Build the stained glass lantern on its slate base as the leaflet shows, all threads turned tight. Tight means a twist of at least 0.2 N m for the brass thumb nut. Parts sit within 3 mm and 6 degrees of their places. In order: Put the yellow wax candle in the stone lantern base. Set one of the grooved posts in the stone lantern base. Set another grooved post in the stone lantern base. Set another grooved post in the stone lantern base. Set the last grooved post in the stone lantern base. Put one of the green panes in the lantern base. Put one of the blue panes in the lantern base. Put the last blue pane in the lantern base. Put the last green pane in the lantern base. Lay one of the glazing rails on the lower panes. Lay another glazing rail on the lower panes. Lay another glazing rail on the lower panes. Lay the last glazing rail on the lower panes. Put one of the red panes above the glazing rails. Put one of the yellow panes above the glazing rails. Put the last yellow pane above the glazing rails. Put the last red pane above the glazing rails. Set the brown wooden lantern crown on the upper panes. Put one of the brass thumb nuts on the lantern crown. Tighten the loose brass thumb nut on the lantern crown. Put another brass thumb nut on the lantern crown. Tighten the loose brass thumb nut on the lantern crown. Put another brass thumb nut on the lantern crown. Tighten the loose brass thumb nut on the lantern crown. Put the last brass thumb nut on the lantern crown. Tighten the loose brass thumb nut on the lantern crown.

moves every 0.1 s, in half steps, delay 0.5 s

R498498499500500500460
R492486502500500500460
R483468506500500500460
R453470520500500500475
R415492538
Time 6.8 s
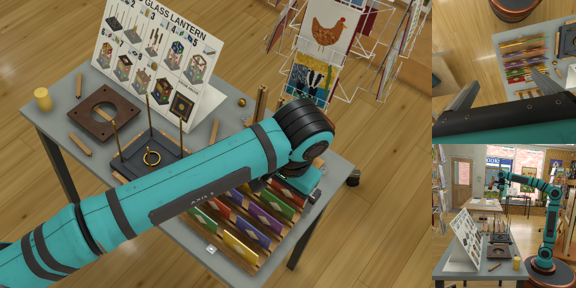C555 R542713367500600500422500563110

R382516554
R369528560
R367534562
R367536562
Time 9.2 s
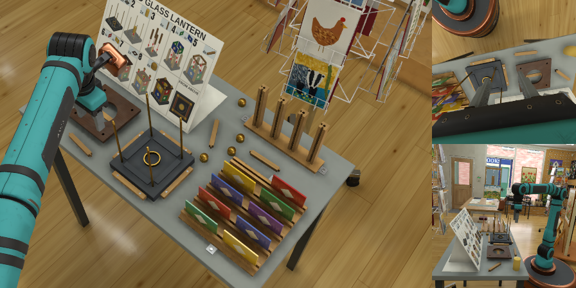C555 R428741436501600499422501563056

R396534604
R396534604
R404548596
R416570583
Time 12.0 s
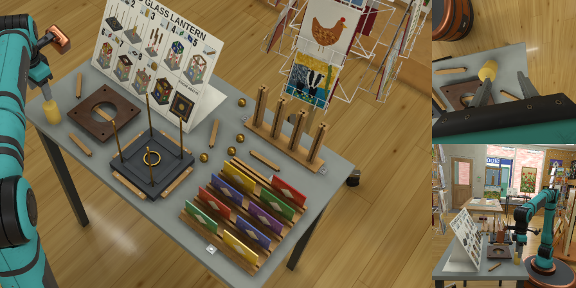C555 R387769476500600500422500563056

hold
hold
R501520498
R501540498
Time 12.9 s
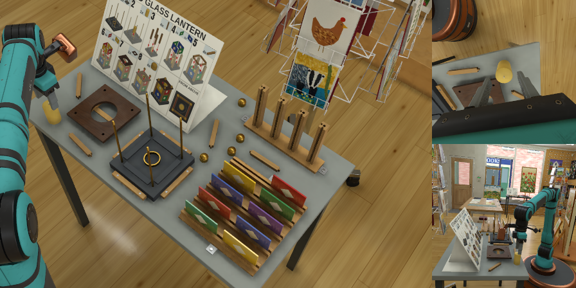C555 R391771471500600500423501563056

hold
R501496498502500500460
R501496498502500500460
R500496498500500500460
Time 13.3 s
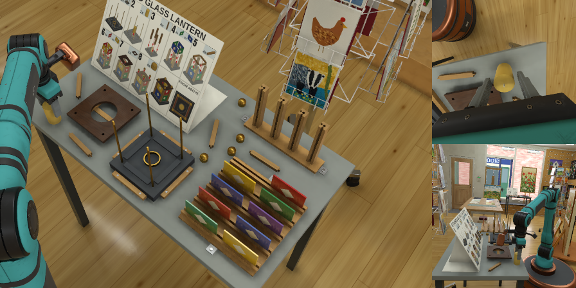C555 R391778471500600499423501563056

R500498498500500500490
R500498498500500500490
R501498496500500502490
hold
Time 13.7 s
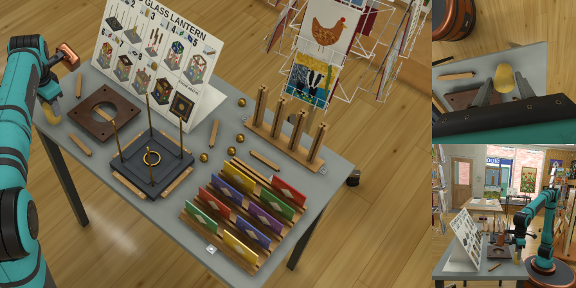C555 R391778471501600500423500563039

hold
R500498498
hold
hold
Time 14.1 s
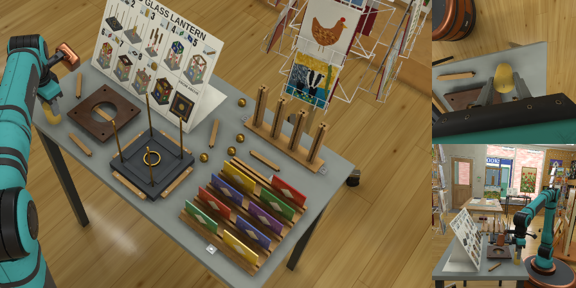C555 R391778471500600500423500563039

hold
R500476498502498500500
R501452498
R507416494
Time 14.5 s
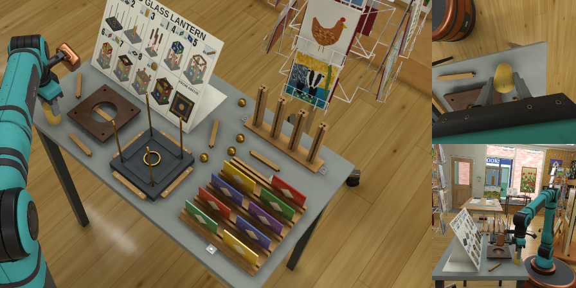C555 R391778471500600500423500563039

R519394487500502500500
R550396471
R581414455
R610448444
R620474437
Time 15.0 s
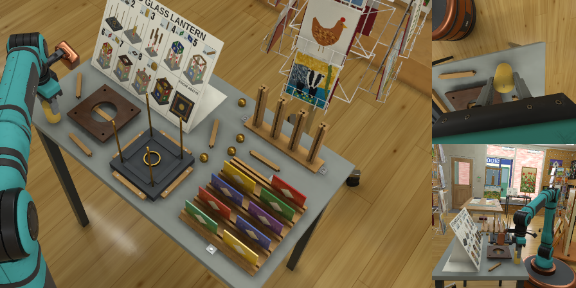C555 R391774471500600500422500563039

R624490436
R626494434
R626492434
R628494433
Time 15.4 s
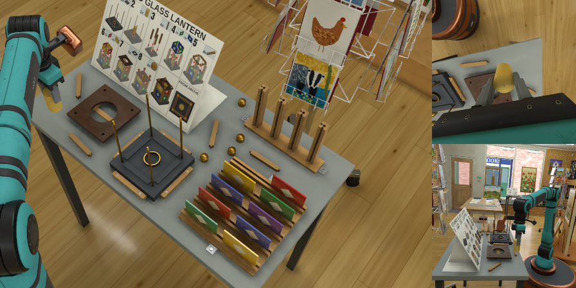C555 R402757465500600500423500563039

R628494433
R628494435500502498500
R628496435
R624502436
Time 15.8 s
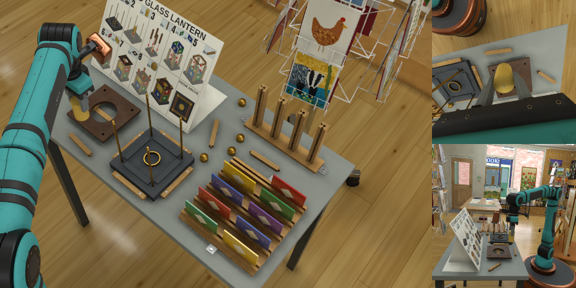C555 R424755454499600500423499563039

R610530444
R587558453
R553572472
R525562485
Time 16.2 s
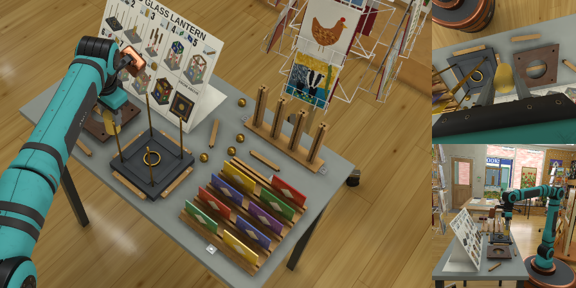C555 R447754442499600500423499564039

R505538495
R501516498
R500502498
hold
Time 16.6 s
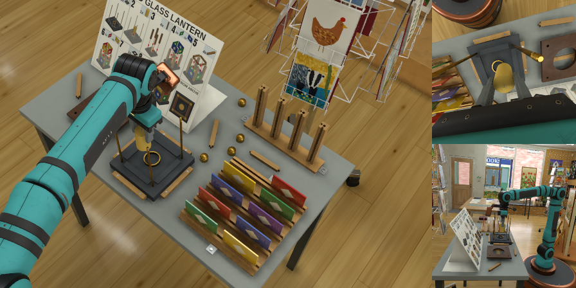C555 R466760433500600500423499564039

hold
hold
hold
hold
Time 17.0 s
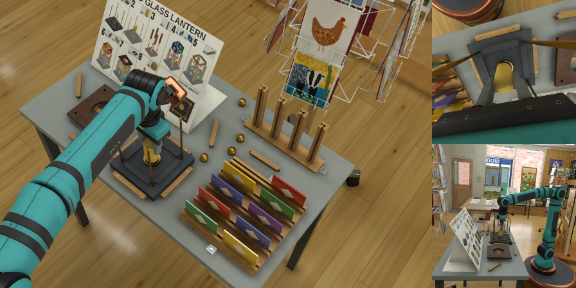C555 R468767432500600500423500564039

R498498499
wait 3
R500502500
R500506502
R499508502
R498506500
R500506498
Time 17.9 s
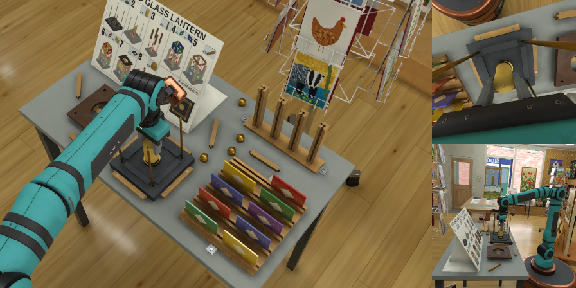C555 R468767432500600500423500564039

R500508498
R500510498
R500510498
R500510498
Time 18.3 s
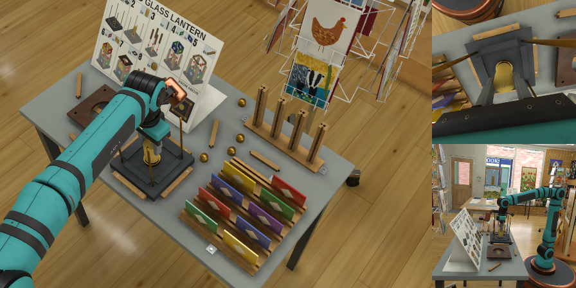C555 R467769433500600500423500564039

R500510498
hold
hold
R500502498500500500511
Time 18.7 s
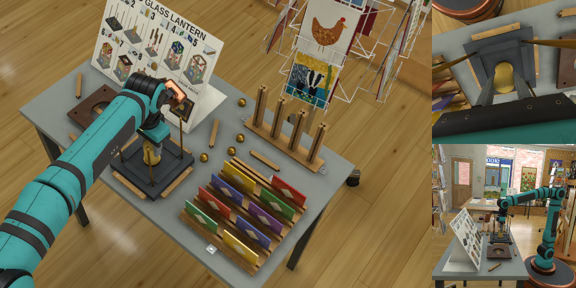C555 R468771433500600500423500564039

hold
hold
hold
hold
hold
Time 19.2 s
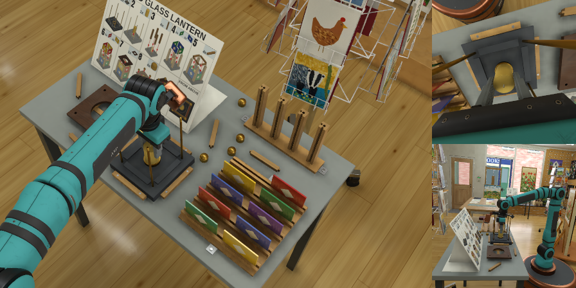C555 R468772433500600500423500564039

R500478498
R500452498
R501414498
R504388501
R514370505
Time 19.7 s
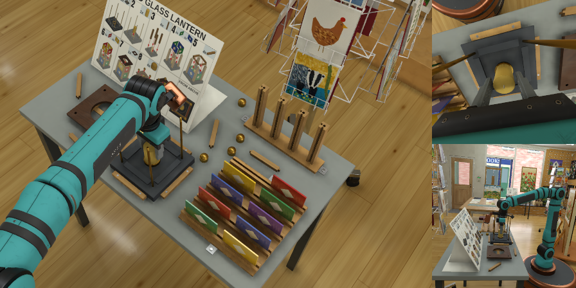C555 R468773433500600500423500564050

R525364510
R546368519
R565380529498500500488
R588402540
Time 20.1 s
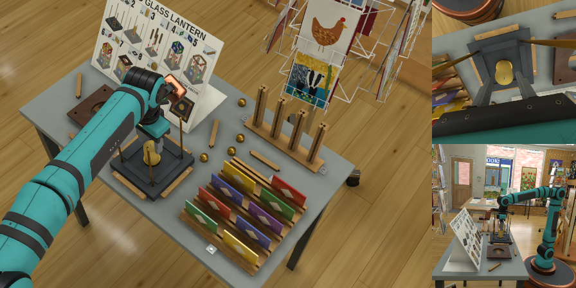C555 R468760433500600500423500564050

R605424548
R618450553500500500500
R626470557
R630490558
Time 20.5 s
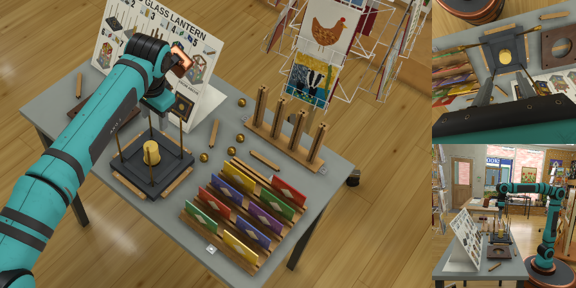C555 R475736436500600500423500564050

R632504560
R632512558
R630514558
R630514558
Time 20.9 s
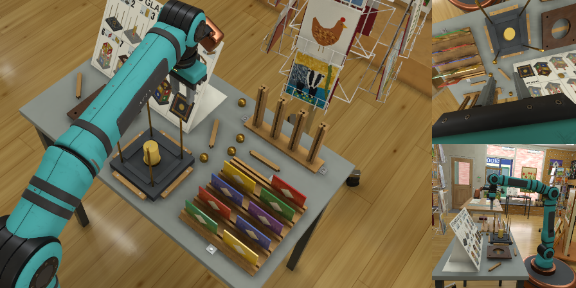C555 R495725445500600500423500564038

R626520557
R614542550
R593562541502498500500
R558570525
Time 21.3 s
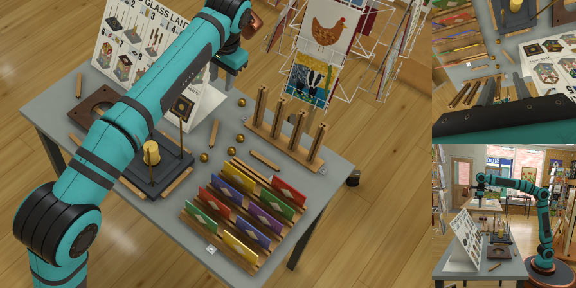C555 R519727456500600500423500564038

R528560512
R507536502
hold
hold
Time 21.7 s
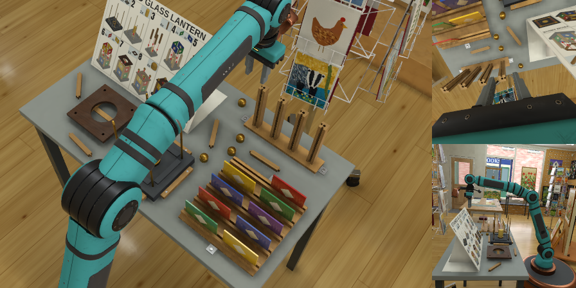C555 R540734466499600500423500564038

hold
R498514499
R498530499
R498546499
